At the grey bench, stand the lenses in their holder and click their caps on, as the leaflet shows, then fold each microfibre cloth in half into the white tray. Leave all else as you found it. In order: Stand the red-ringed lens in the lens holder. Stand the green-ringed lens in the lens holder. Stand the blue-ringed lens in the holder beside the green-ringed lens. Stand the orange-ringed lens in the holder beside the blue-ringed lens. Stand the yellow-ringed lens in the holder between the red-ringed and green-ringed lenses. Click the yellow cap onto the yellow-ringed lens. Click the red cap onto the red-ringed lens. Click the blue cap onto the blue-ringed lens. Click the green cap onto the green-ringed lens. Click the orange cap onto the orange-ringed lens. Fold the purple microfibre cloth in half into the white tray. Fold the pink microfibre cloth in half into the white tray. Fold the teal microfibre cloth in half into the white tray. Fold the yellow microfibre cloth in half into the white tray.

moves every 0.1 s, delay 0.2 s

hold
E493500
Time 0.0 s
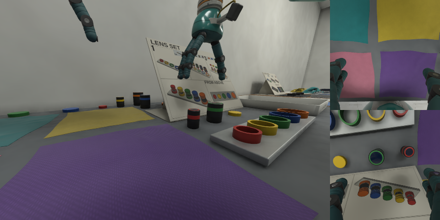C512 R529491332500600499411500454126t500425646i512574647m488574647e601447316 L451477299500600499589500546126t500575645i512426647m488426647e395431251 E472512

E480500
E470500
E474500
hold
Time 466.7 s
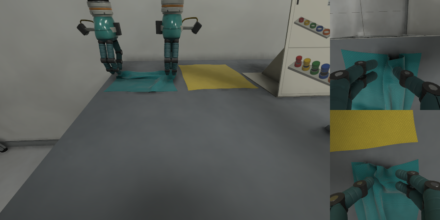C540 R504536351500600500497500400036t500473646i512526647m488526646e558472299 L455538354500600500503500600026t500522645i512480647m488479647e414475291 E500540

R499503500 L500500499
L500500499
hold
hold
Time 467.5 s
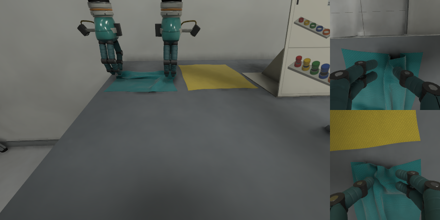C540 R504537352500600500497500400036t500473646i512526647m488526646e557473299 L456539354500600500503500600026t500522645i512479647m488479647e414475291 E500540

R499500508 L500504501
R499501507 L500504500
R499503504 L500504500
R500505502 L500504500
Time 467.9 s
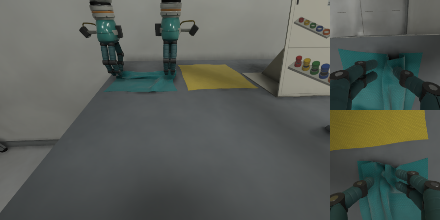C540 R503537356500600499497499400036t500473646i512526647m488526646e552473299 L456540354500600500503500600026t500522645i512479647m488479647e415475292 E500540

R500506500 L500504500
R500505500 L500504500
R500505500 L500504500
R500506500 L500504500
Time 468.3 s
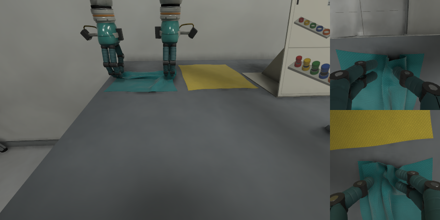C540 R503540356500600500497500400036t500473646i512526647m488526646e550473298 L456542354500600500503500600026t500522645i512479647m488479647e415476291 E500540

R500506500 L500504500
R500505500 L500504500
R500505500 L500503500
R500505500 L500503500
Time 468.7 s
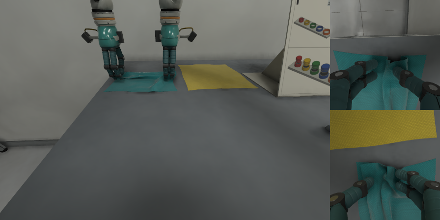C540 R503542356500600500497500400036t500473646i512526647m488526646e549475298 L456544354500600500503500600026t500522645i512479647m488479647e416477291 E500540

R500503500
L500501500
hold
hold
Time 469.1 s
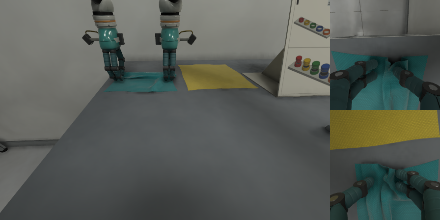C540 R503544356500600500497500400036t500473646i512526647m488526646e549476298 L456545354500600500503500600026t500522645i512479647m488479647e416478291 E500540

Rt500505500i500495500m500495500 Lt500495500i500505500m500506500
hold
Rt500505500i500495500 Lt500495500i500506500m500506500
Rt500505500i500494500m500495500 Lt500495500i500506500m500506500
Rt500505500i500495500m500495500 Lt500495500i500506500m500506500
Rt500505500i500494500 Lt500495500i500506500m500506500
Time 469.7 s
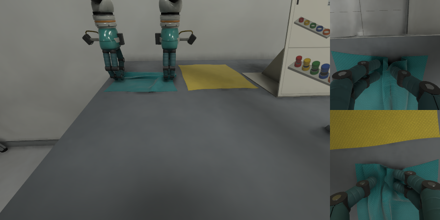C540 R503544356500600500497500400026t500478646i512521647m488521646e549476298 L456545354500600500503500600015t500517645i512485647m488485647e416478291 E500540

Rt500505500i500494500m500495500 Lt500495500i500506500m500506500
Rt500505500i500494500m500495500 Lt500495500i500506500m500506500
Rt500505500i500494500m500495500 Lt500495500i500506499m500506499
Rt500505500i500494500m500495500 Lt500495500i500506499m500507499
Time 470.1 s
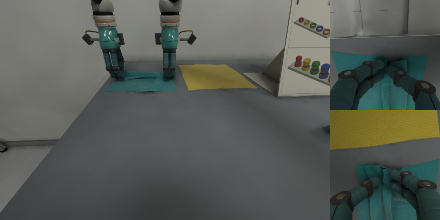C540 R503543356500600500497500400014t500484646i512514647m488516647e549476298 L456545354500600500503500600002t500511645i512491647m488492647e416478291 E500540

Rt500505500i500494500m500495500 Lt500495500i500506500
Rt500505500i500494500m500495500 Lt500495500
Rt500505500i500494500m500495500 Li500502499m500501499
Rt500506500i500494500m500495500 Lt500495498i500504498m500505498
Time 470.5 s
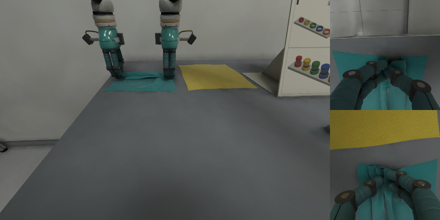C540 R503543356500600500497500400002t500489646i512508647m488510647e549476298 L456545354500600500503500600000t500506646i512497647m488497647e416478291 E500540

Rt500506500i500494499m500495500 Lt500492496i500507497m500508497
Rt500507499m500494499 Lt500490495i500508497m500509497
R500501500500499500500t500504499i500495498m500496500
Rt500507497i500491497m500497499
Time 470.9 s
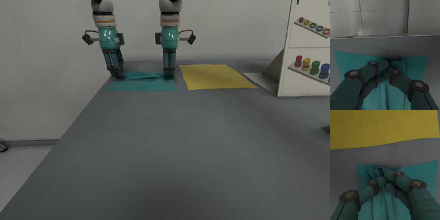C540 R503543356500600500497500400000t500492647i512506649m488505647e549475298 L456545354500600500503500600000t500504646i512498647m488499647e416478291 E500540

Rt500511495i500489495m500494497
Rt500513494i500488494m500493496 Li500507497
Rt500512494
Ri500488495
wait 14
Rt500515492i500484493m500493497 Lt500488494i500509495m500510495
Rt500518491i500482492m500491496 Lt500485492i500511494m500512494
hold
Li500511494
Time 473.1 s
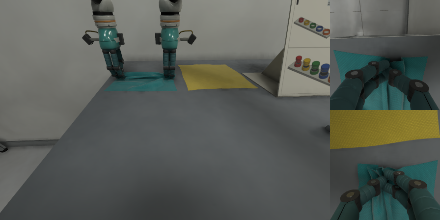C540 R503543356500600500498500400000t500494646i512506649m488500645e549475298 L456545354500600500503500600000t500503645i512500646m488500647e416478291 E500540

Rt500517491
Rm500492496
R500500500 L500500500
R500498500 L500497500
R500495499 L500494500
R500493499 L500493500
